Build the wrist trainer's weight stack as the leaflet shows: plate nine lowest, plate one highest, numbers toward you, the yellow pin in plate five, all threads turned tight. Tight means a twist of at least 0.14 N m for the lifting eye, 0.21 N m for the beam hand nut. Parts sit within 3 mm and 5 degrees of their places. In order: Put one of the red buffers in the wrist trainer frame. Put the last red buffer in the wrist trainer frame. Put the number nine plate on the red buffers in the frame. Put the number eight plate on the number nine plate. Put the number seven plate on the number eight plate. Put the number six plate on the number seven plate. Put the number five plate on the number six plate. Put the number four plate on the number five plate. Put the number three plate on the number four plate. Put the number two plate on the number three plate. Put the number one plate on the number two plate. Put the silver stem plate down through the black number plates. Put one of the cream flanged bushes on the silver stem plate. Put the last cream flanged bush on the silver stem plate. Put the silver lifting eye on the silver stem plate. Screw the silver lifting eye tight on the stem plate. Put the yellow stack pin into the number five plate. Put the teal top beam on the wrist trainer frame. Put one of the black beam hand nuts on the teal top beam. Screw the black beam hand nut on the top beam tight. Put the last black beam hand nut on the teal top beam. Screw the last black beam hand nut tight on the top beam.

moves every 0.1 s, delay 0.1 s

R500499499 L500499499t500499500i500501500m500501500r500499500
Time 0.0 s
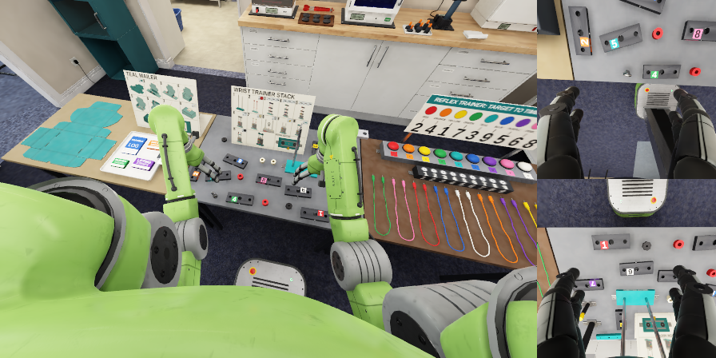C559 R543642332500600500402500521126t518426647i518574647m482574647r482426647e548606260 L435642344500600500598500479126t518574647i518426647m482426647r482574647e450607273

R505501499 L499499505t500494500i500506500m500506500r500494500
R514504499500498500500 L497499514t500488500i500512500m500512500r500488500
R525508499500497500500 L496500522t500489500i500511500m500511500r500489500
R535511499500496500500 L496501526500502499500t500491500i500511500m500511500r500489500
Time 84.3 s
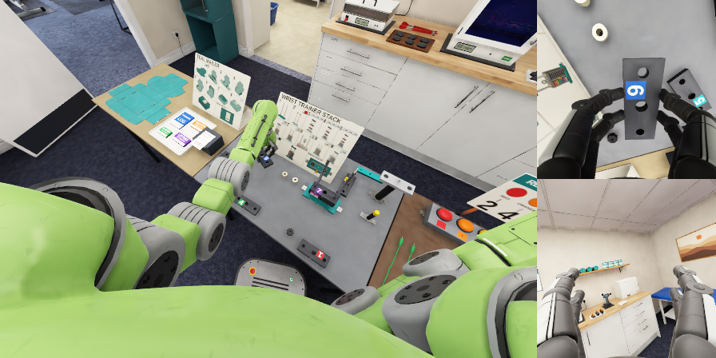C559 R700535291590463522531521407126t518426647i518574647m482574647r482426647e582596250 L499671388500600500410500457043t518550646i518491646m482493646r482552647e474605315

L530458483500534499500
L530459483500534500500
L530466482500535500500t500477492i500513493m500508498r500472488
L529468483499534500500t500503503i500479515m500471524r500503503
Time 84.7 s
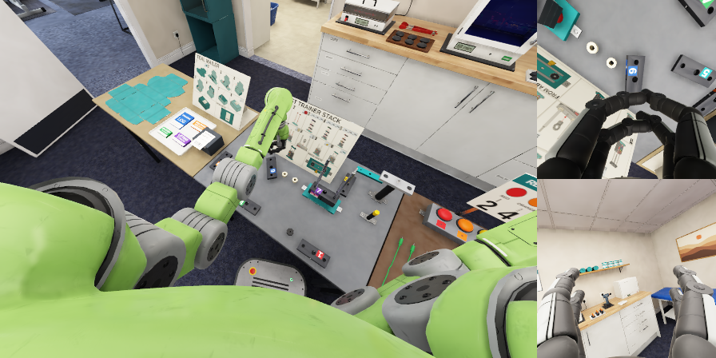C559 R700536291590463522531522407126t518426647i518574647m482574647r482426647e582596250 L512655382501600501400501503000t518526644i518517632m482525622r482521644e478602312

L519480489499522500500t500499502r500500503
L507491496t500522502
Lt500533501m500487507r500495500
Lt500530499r500496500
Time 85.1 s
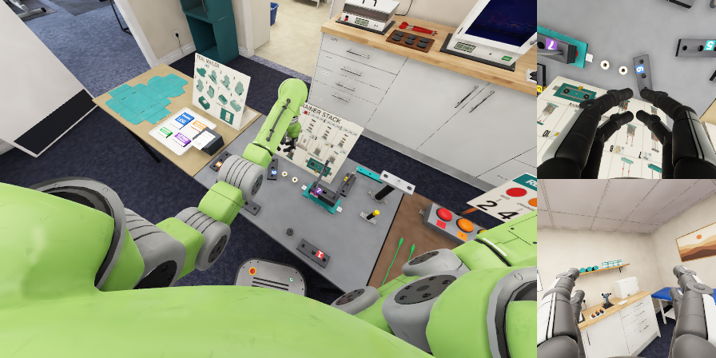C559 R700536291591463522531522407126t518426647i518574647m482574647r482426647e581596250 L520647378501600501406501534015t518530647i518499645m482501645r482522646e482598311

Lt500516498r500496500
Lt500504499r500496500
Lt500495500r500496500
Lt500490500r500496500
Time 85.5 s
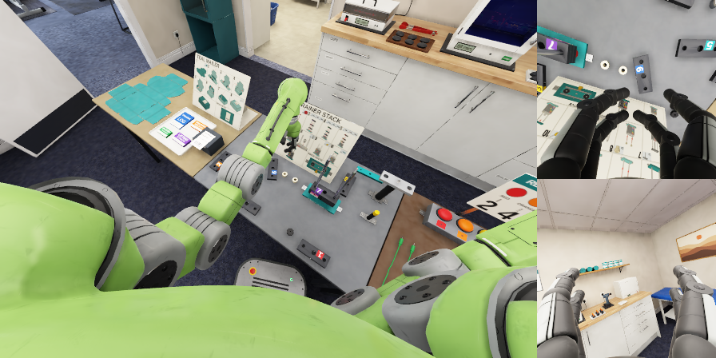C559 R700535291590463522531522407126t518426647i518574647m482574647r482426647e582596250 L520646378501600500406501534047t518560646i518496646m482496646r482517646e482598311

Lt500488500r500496500
L499499499t500490500r500496500
Lt500493500r500496500
Lt500494500r500496500
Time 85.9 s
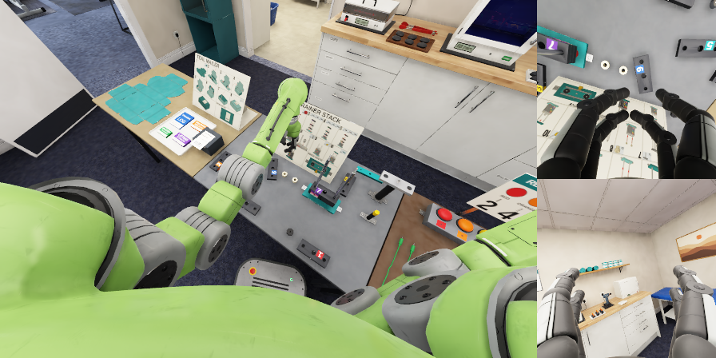C559 R700536291590463522531522407126t518426647i518574647m482574647r482426647e582596250 L520646378501600500406501534034t518547647i518496646m482496646r482513646e482598311

Lt500495500r500495500
Lt500495500r500495500
Lt500495500r500495500
Lt500495500r500495500
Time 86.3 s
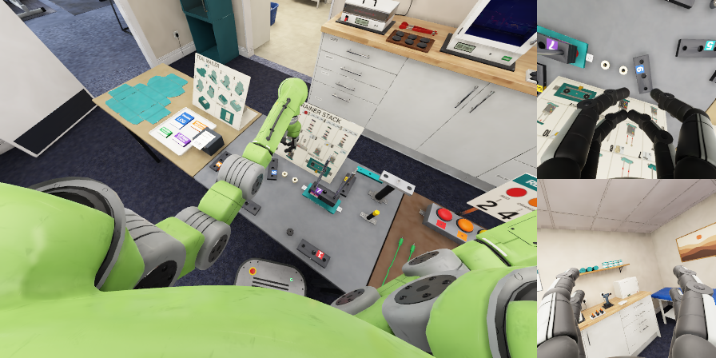C559 R700536291590463522531522407126t518426647i518574647m482574647r482426647e582596250 L520646378501600500406501534028t518540647i518496646m482495647r482509647e482598311

Lt500495500
Lt500495500r500496499
Lt500495500
Lt500495500
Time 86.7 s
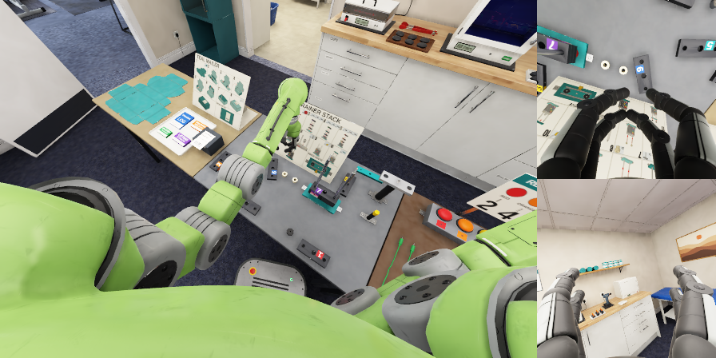C559 R700536291590463522531522407126t518426647i518574647m482574647r482426647e582596250 L520646378501600500406501534021t518534647i518496646m482494647r482507648e482598311

Lt500495500
Lt500495500
Lt500495500
Lt500495500
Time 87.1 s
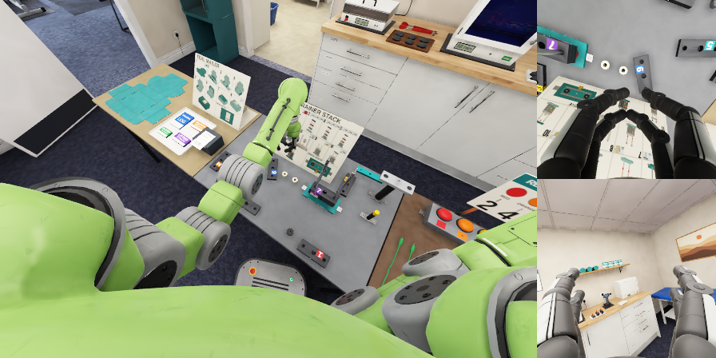C559 R700536291590463522531522407126t518426647i518574647m482574647r482426647e582596250 L520646378501600500406501534014t518527647i518496646m482494647r482507648e482598311

Lt500495500
Lt500495500
Lt500495500
Lt500495500
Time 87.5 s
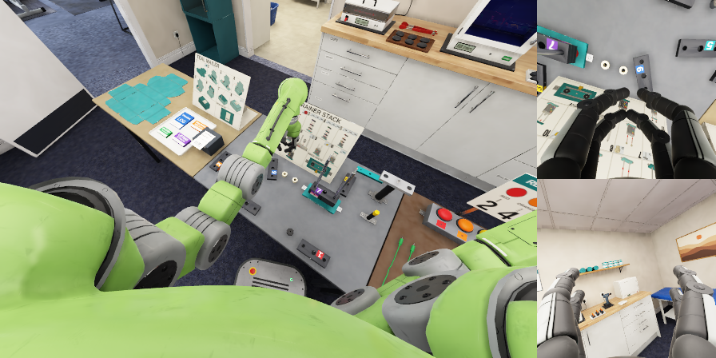C559 R700536291590463522531522407126t518426647i518574647m482574647r482426647e582596250 L520646378501600500406501534009t518521647i518496646m482494647r482507648e482598311

Lt500495500
Lt500495500i500492500m500494499r500506499
Li500493499m500493499
Li500489502m500488502
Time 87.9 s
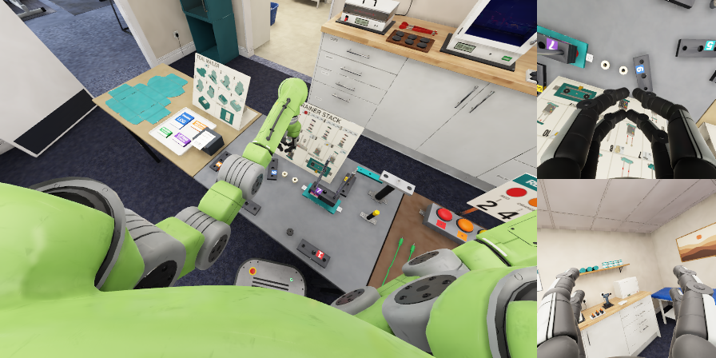C559 R700536291590463522531522407126t518426647i518574647m482574647r482426647e582596250 L520646378501600500406501534005t518514647i518493646m482491647r482509647e482598311

Li500483505m500483504
Li500483504m500483504
Li500483503m500483503
Li500482502m500482502
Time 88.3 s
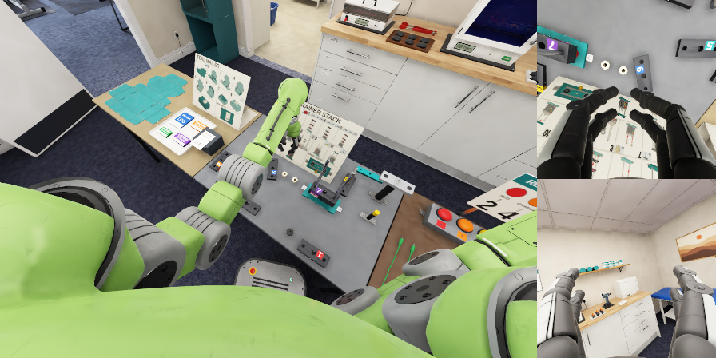C559 R700536291590463522531522407126t518426647i518574647m482574647r482426647e582596250 L520646378501600500406501534019t518513647i518478650m482475650r482513647e482598311

Li500482501m500482501
Li500483500m500484499
Li500485499m500487498
Li500487498m500488497
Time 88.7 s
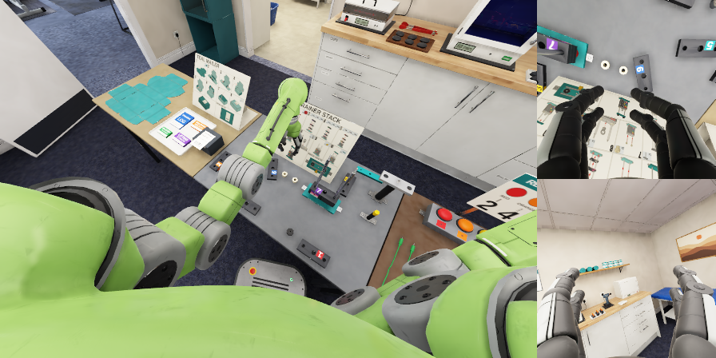C559 R700536291590463522531522407126t518426647i518574647m482574647r482426647e582596250 L520646378501600500406501534040t518513647i518457652m482454652r482513647e482598311

Li500488497m500488497
Li500489497m500488497
Li500490496m500491497
L498501499500496500500
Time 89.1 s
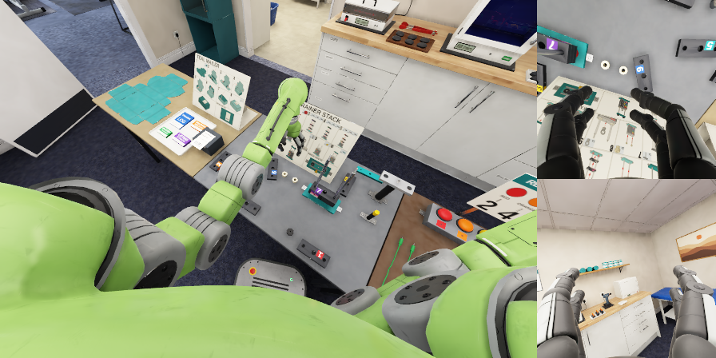C559 R700536291590463522531522407126t518426647i518574647m482574647r482426647e582596250 L520646378501600500406501534056t518513647i518441649m482440649r482513647e482598311

L498503499500490500500
L497506500500482500500
L497507501500476500500i500499500m500499500
L497509501500471500500
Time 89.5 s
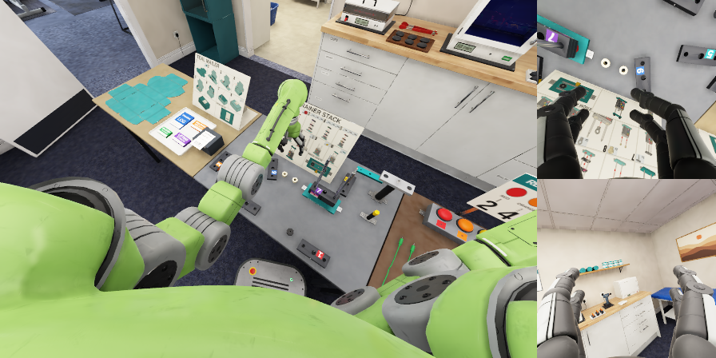C559 R700536291590463522531522407126t518426647i518574647m482574647r482426647e582596250 L520648378501600500402501521062t518513647i518435646m482435647r482513647e482598311

L497510501500468500500
L496511500500467500500
L496511501500467500500
L496511501500466500500
